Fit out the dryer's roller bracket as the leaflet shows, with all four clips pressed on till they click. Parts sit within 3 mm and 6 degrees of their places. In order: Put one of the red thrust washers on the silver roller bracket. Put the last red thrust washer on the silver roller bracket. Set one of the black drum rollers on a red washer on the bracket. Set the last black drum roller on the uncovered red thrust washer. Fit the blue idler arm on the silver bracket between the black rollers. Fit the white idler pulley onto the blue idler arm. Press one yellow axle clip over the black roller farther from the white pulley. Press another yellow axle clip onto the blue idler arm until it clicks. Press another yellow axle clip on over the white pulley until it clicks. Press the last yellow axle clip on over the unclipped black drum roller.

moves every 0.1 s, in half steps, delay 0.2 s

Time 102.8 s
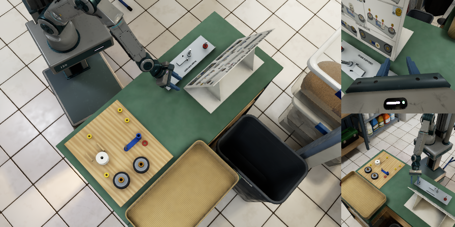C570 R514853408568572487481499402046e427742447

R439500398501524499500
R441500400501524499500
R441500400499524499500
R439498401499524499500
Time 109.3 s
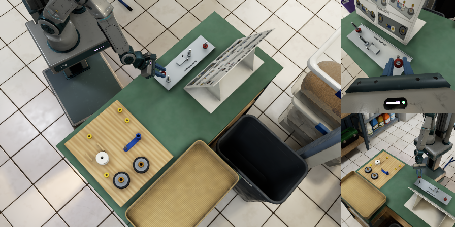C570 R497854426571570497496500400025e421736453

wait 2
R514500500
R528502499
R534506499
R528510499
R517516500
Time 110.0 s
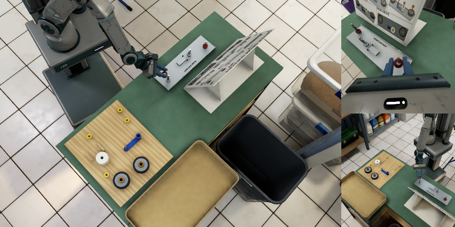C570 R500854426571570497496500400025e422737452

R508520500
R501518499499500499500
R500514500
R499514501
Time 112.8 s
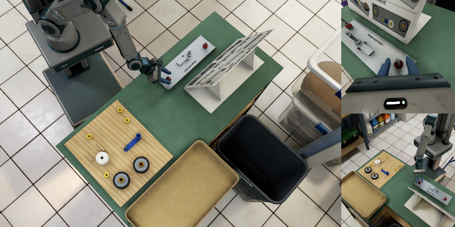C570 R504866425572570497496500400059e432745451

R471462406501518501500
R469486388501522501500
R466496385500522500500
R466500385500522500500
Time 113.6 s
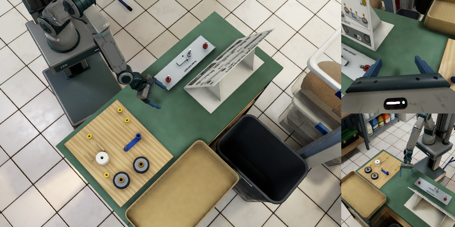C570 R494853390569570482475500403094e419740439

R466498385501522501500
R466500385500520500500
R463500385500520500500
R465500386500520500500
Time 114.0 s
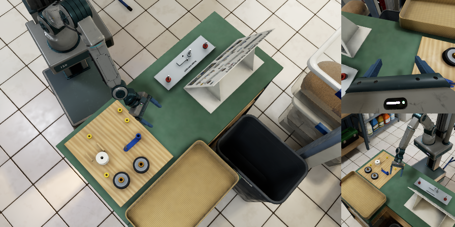C570 R486853366565571473461500408094e416743429

R463498385500522500500
R463500385499522501500e502534460
R463502388499520501500e508538463
R469514396500518500500
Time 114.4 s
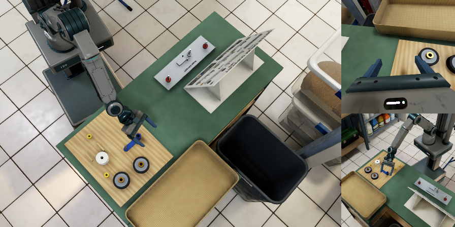C570 R479853343560571464448501415094e414749420

R471528406500516500500
R478534433
R489530465
R497516489
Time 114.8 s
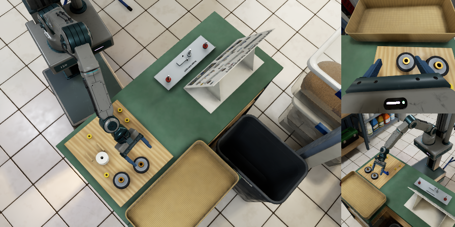C570 R472856321554572457437500422094e416758411

R500506497
hold
hold
hold
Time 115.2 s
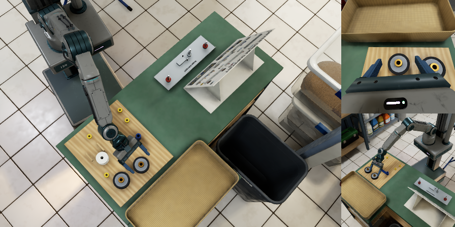C570 R470860316554572456436500423094e416762408

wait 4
R500508500
R501520499
R504536496
R506542494
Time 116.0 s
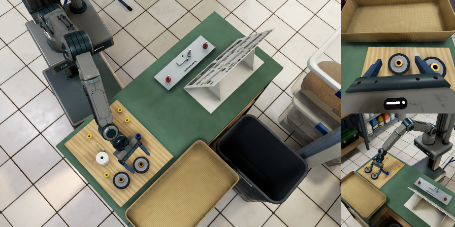C570 R470861317554572456436500423094e416763407

R503538497
R500528497
R501514499
R501506499
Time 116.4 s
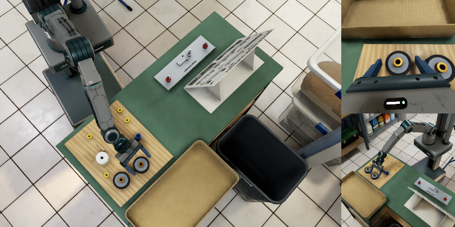C570 R471869316554572456436500423094e416768404

hold
R500500500500500500460
R500500500500500500460
R500500500500500500460
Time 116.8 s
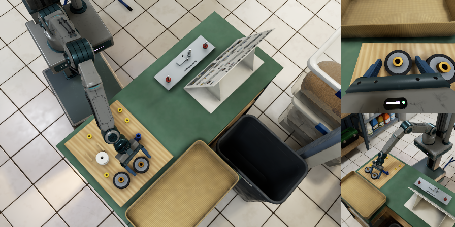C570 R471870316554572456436500423093e416769403

R500500500500500500490
R500500500500500500490
R500500500500500500490
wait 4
R499486501
R499466501
R503434506
R508416518
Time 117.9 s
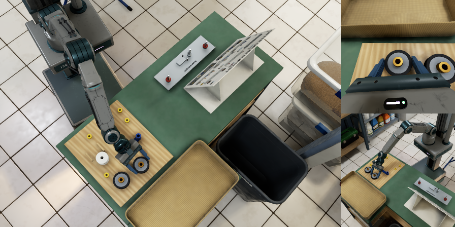C570 R471870316554572456436500423075e416769404

R521424548500494500500
R535448580500486500500
R545476598500482500500e503454547
R547492605500482500500
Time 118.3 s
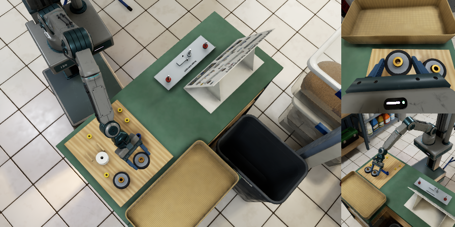C570 R473855320554572456437500422075e416759411

R549500608500482500500
R547500608500482500500
R547500608501480501500
R547502608501482501500
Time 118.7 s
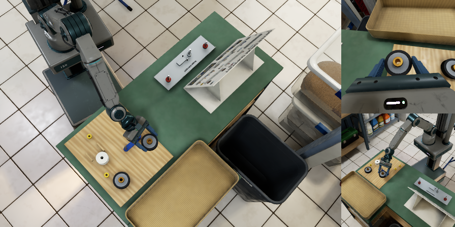C570 R483852341559572463447500415075e416750419

R549502608500482500500
R548500606500482500500
R547500608500482500500
R547500608500482500500
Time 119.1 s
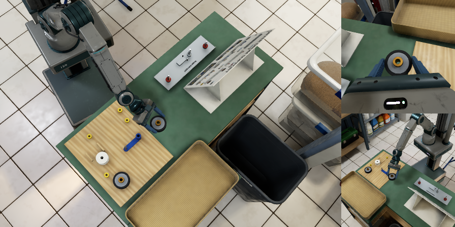C570 R493852363563572471459500409075e418746427

R547500608500482500500
R547500608500482500500
R547500608501482499500
R547500608501482499500
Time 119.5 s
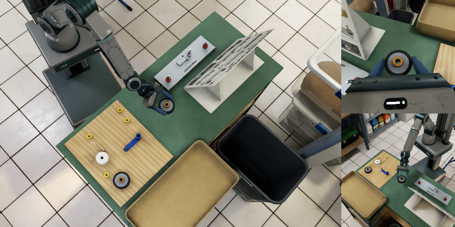C570 R502853385566572479471500404075e421743436

R545500606500482500500
R547500608500482500500
R547500608500482500500
R547500608500482500500
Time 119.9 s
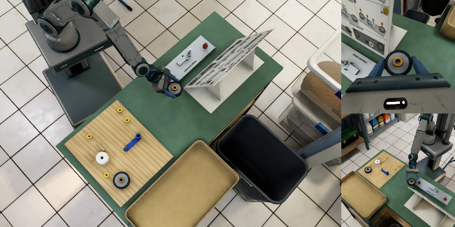C570 R512853407569572488483500401075e425742445

R545500606500482500500
R544500608500482500500
R544500608500482500500
R547498608501482499500
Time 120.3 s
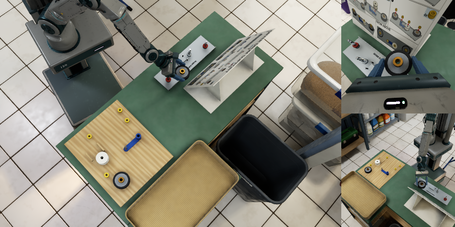C570 R522853429570572497496500400075e429742453

R547498608501482499500
R545498606500482500500
R542500604500482500500
R538498594500484500500
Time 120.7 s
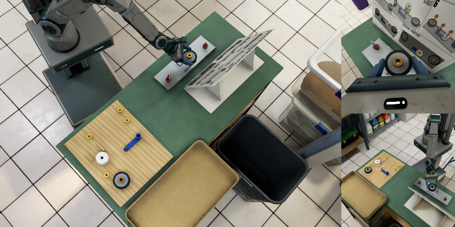C570 R531853451569572506509500400075e434744459

R530498570500488500500
R520498546500492500500
R508498521501496499500
hold
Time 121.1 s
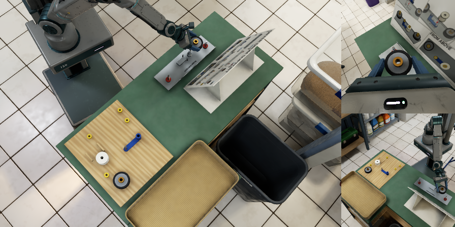C570 R539853470568572513520500402075e438747462

hold
hold
R500500500
hold
hold
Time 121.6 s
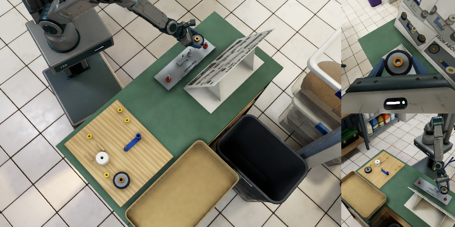C570 R540853473568572515521500402075e438748463

hold
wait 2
R513498501
R528500505
R548502510
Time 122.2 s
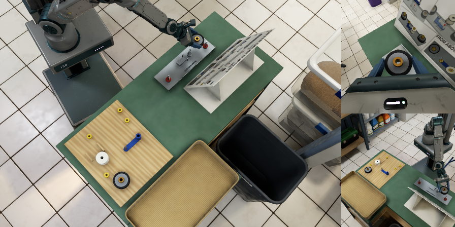C570 R540853473568572515521500402075e438748463

R563502513
R553504509
R533510503
R513514504
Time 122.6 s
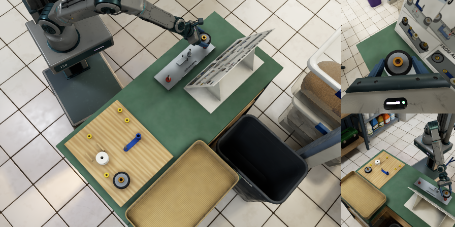C570 R551854475568572515521500402075e443754455

R506516503
R501516499
R499512501
R497510500
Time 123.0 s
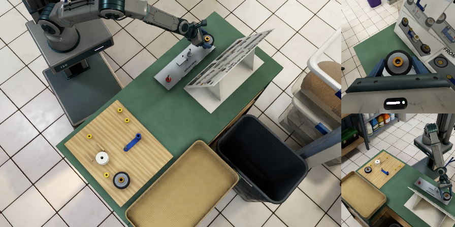C570 R554857475568572515521500402075e446759453

R500510500
hold
hold
R499498499
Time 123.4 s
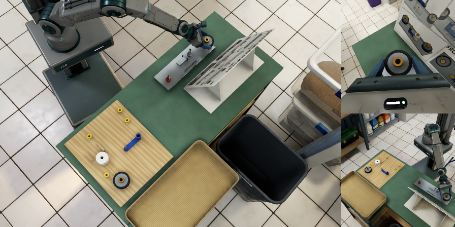C570 R554860476568572515521500402075e447760456

hold
hold
R500508500
R500518500
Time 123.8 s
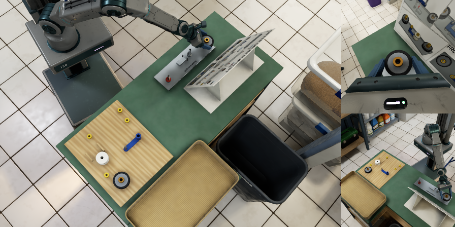C570 R554860475568572515521500402075e447760457

R500526500
R500526500
R499520499
R500514500
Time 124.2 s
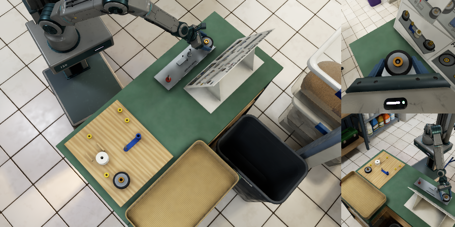C570 R554864475568572515521500402075e449761460

hold
R500502500500500500515
hold
hold
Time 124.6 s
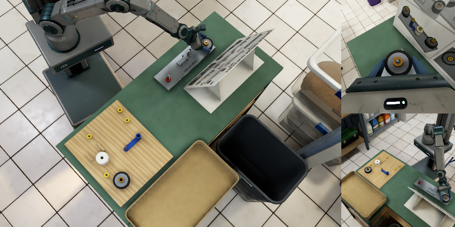C570 R554866476568572515521500402077e450763464

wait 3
R499484499
R497466494500500500504
R485442478500504500500
R471432458500506500500
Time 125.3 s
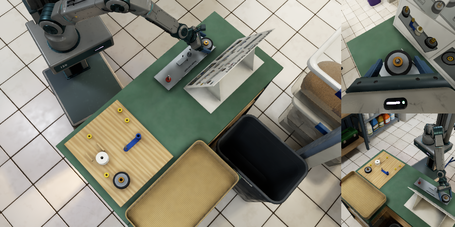C570 R554865476568572515521500402090e450762463

R452448435500512500500
R438476414500516500500
R434494407500518500500
R432498400499518499500
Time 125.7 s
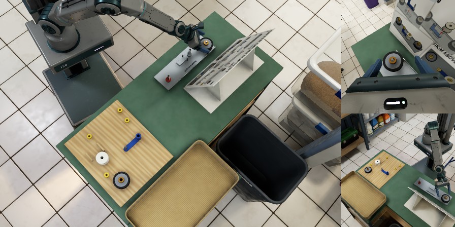C570 R548854467569572512517500401094e442753456

R432500397499518499500
R432500400500518500500
R432502400500520500500
R432500397500520500500
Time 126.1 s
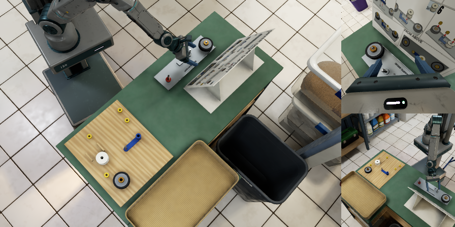C570 R535853447570571502504499400094e436745462

R434502401500518500500
R435500397500518500500
R434500396499518499500
R435500397499518499500
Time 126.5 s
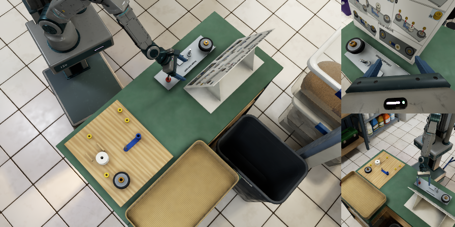C570 R521853427570571493491500400094e431742458

R437500398500518500500
R435500397500518500500
R436500396500518500500
R438500397499518499500
